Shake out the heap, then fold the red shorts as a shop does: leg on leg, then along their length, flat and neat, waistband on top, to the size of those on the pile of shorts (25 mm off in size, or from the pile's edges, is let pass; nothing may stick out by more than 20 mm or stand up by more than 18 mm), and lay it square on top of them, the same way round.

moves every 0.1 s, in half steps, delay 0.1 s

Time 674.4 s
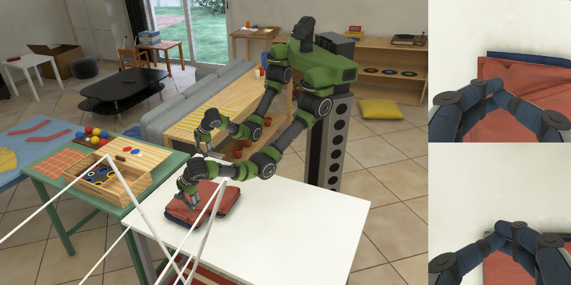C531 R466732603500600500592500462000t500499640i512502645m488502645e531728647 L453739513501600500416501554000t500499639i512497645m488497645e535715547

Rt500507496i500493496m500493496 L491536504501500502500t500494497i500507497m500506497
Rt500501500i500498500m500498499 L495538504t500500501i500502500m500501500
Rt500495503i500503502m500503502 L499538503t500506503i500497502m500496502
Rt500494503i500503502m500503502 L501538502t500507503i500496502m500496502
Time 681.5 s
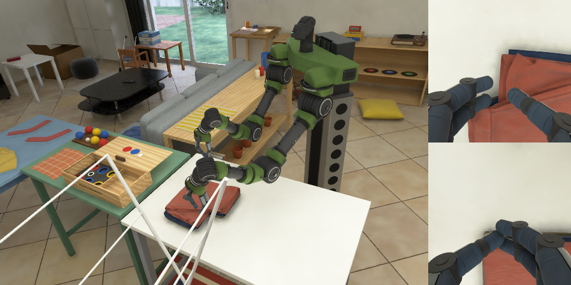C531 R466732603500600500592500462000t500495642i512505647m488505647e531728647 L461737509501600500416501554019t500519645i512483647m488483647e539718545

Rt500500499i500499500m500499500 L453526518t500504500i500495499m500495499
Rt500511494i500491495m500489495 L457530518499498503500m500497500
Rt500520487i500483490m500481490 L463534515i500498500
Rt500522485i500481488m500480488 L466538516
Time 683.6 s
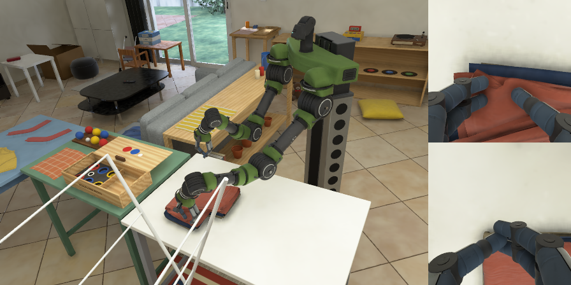C531 R466732603500600500592500462000t500498640i512503646m488503646e531728647 L449756513502600503415500553026t500522646i512479647m488479647e535716548

Rt500495502 L501502502521500488500m500499500
Ri500502501 L503502501518500487500
L504502503515500491500t500500499m500500499
Rt500499500i500499500m500499500
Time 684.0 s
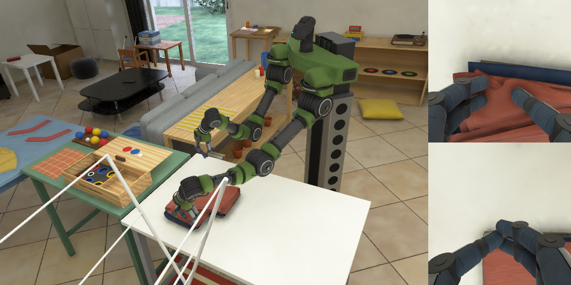C531 R466732603500600500592500462000t500495642i512505647m488505646e531728647 L449756513507599512415500553026t500522646i512479646m488479647e532709545

Rt500512494i500490495m500490495 L504504505
Rt500522488i500482490m500482490
Rt500523486i500481489m500481489 L504502505t500501500i500499500m500500501
Rt500514492i500487493m500487493 Lt500502501i500497501m500498501
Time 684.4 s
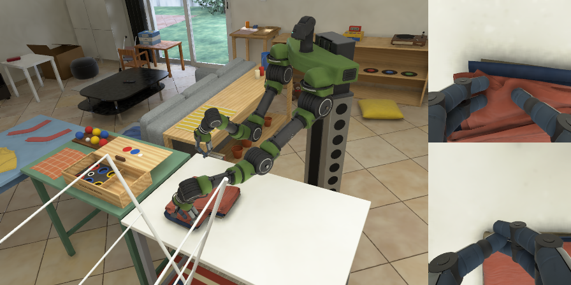C531 R467732603500600500592500462000t500500639i512501645m488501645e531728647 L449756513509599514415500553025t500522645i512480646m488479646e531706543

Rt500506497i500493497m500493497 L504502505
Rt500501500i500498499m500498499 L506502504t500503500i500495501m500497500
Rt500495502i500503501m500503501 Lt500504500i500494501m500497500
Rt500494503i500504502m500503502 L508502503m500497500
L509502500t500505500i500492501m500495500
Rt500495502i500502501m500502501 L509502500t500505501i500491502
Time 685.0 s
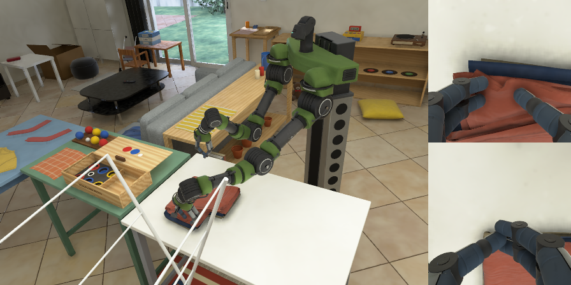C531 R466732603500600500592500462000t500498641i512504646m488504646e531728647 L449756513509599515415500553031t500525645i512479646m488476646e531706543

L509504500t500506501i500489502m500494501
Rt500499500i500499499m500500499 L509504500t500506500i500488502m500494501
Rt500512494i500490495m500490495 L509504500t500505500i500487502
Rt500522487i500481490m500482490 L509504500t500505500i500487502m500495500
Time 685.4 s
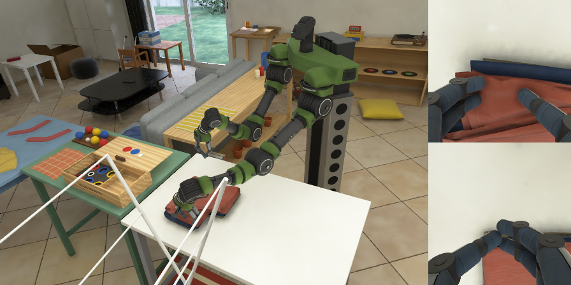C531 R466732603500600500592500462000t500494642i512505647m488505646e531728647 L450756513509599515416500553041t500531645i512474646m488471647e532707543

Rt500523486i500480489m500480489 L509504500t500504500i500487502m500495500
Rt500514492i500487493m500487493 L511506499i500487502
Rt500506496i500493496m500493496 Lt500503500i500489502
Rt500501500i500498499m500498499 L509504500t500494499i500501500m500505499
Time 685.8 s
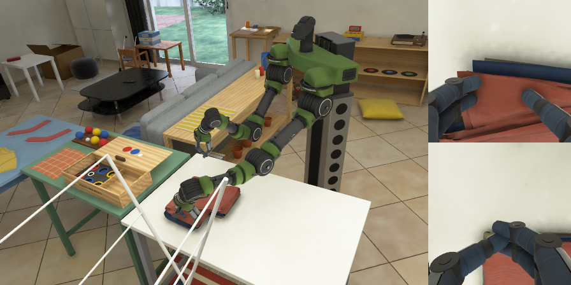C531 R466732603500600500592500462000t500501639i512501645m488501645e531728647 L450756512509599515416500554048t500534645i512471646m488467647e532707543

Rt500495503i500503502m500503502 Lt500486497i500509499m500512498
Rt500494503i500504502m500504502 Lt500478494i500515497m500518496
L504502503500500500500t500482495i500514497m500515497
L502502504t500492499i500509499m500508499
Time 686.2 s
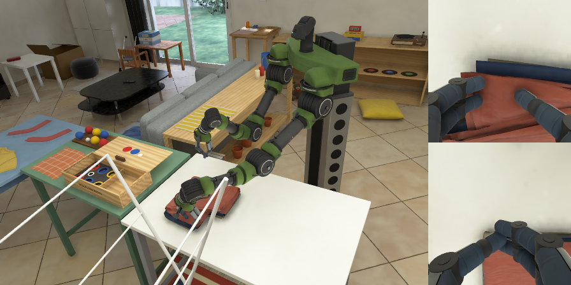C531 R467732603500600500593500462000t500498641i512504646m488504646e531728647 L451756512509599515415500553021t500518642i512480644m488480644e533708543

Lt500500502i500504501m500502501
Lt500503503i500500502
Rt500499500i500499500m500499500 Lt500503503i500499502m500498502
Rt500511494i500490495m500490495 Lt500503502
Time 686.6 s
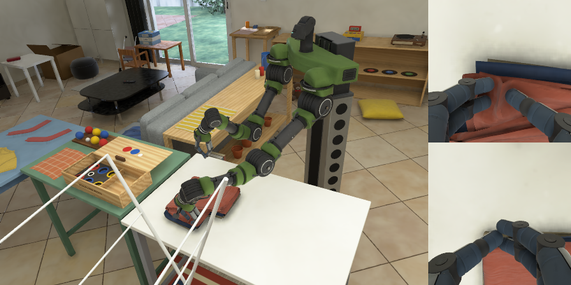C531 R466732603500600500592500462000t500495642i512505647m488506647e531728647 L451756512509599514415500553015t500516643i512485644m488484645e532708543

Rt500522487i500482489m500481489
Rt500523485i500480488m500480488
Rt500514492i500487493m500487493 Lt500502501
Rt500506497i500493497m500493497 L502502504501500502500
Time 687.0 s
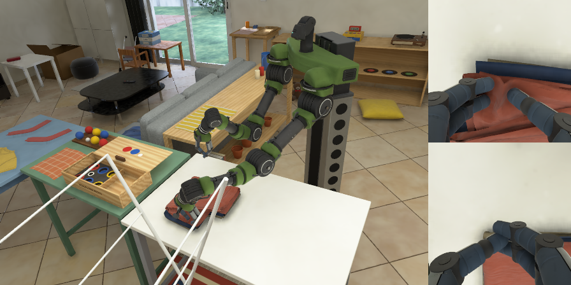C531 R466732603500600500592500462000t500501639i512501644m488501644e531728647 L451756512509599514415500553017t500517644i512485645m488482646e532708543

Rt500501500i500498499m500498499 L504500503506500508500t500502501i500498502m500499501
Rt500495503i500503502m500503502 L505500502512500516500t500503501i500495502m500498501
Rt500494503i500503502m500503502 L507500501515500522500t500504501i500494502m500497501
L509500500516500525500
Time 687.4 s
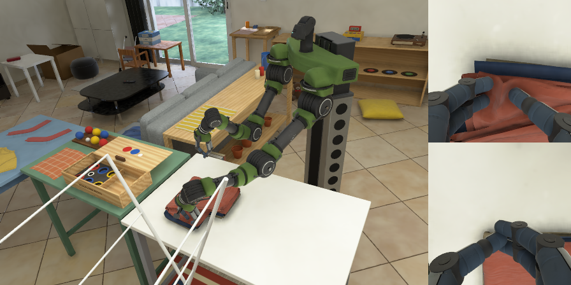C531 R466732603500600500592500462000t500499641i512504646m488504646e531728647 L451756512503598518416493553021t500520645i512484645m488481646e535710542

Rm500502501 L511502499516500525500i500494501m500497500
Ri500502500 L511504499515500524500i500493502m500497500
Rm500501500 L513504499512500516500i500492502
Ri500501500 L511504499i500491503m500496501
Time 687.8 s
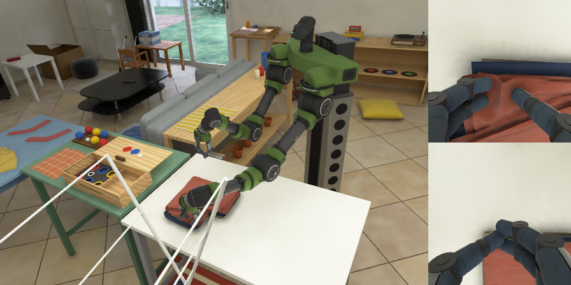C531 R466732603500600500592500462000t500496642i512505647m488505647e531728647 L451756512492596525417479553023t500522646i512484645m488481646e538714541

L511506499i500490503
Rt500509495i500491496m500492496 L512506497i500489504
Rt500519488i500483491m500483491 L512506497i500488504
Rt500521486i500481489m500481489 L514506496i500487504m500495502
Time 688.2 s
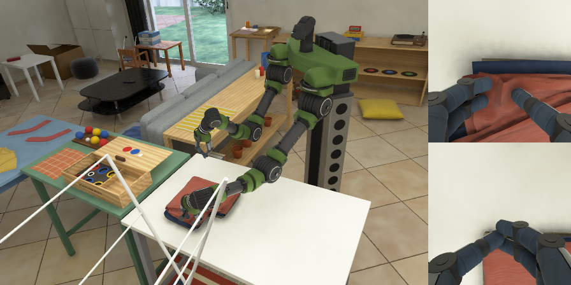C531 R466732603500600500592500462000t500499640i512502645m488503645e531728647 L452755511489596527418476552023t500522646i512484645m488480646e540716541

Rt500513493i500488494m500488494 L512506497i500486504
Rt500505498i500494498m500495498 L512506497i500485504
Rt500499501i500499500m500499500 L510506498500500500500i500484504
Rt500494503i500503502m500504502 Li500483504m500495502
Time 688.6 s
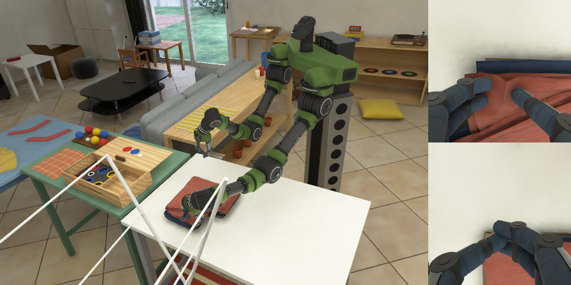C531 R466732603500600500592500462000t500500640i512502645m488502645e531728647 L453755511489596527418476552023t500522646i512483645m488480646e541717541

Ri500503501
Rt500495502 Li500483504m500495501
Li500482504
Lm500494501
Rt500498501 Li500481504
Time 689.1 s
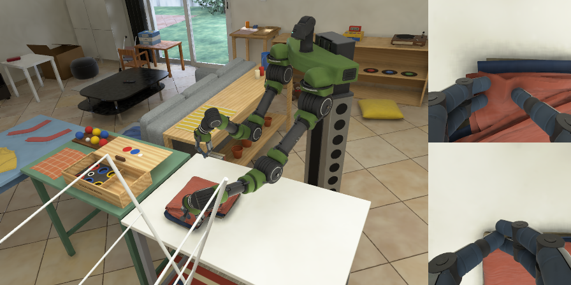C531 R466732603500600500592500462000t500495642i512505647m488505647e531728647 L453755511489596527418476552025t500522646i512482646m488479647e541717540

Rt500504498i500496498m500496498
Rt500516492i500487493m500487493 Li500481504
Rt500524485i500480488m500480488 Lm500496501
Rt500518490i500485492m500485492 L503498501500500500500i500481504
Rt500508495i500491496m500491496 L504492500
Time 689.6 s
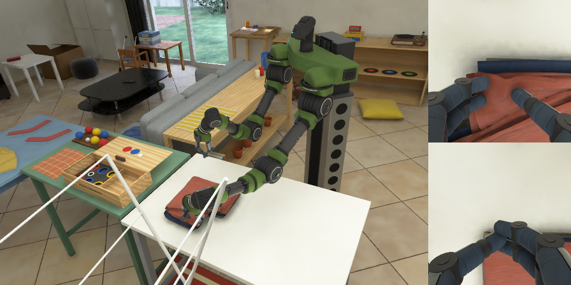C531 R467732603500600500592500462000t500501639i512501644m488501644e531728647 L453755511489596527418476552026t500522646i512480646m488478647e541717540

Rt500502499i500496499m500497499 L506486499502500499500i500481504
Rt500496502i500501501m500501501 L507474501m500498501
Rt500494503i500503502m500503502 L507462501i500488502m500502500
Rm500503501 L505454502497498499500i500493501m500504499
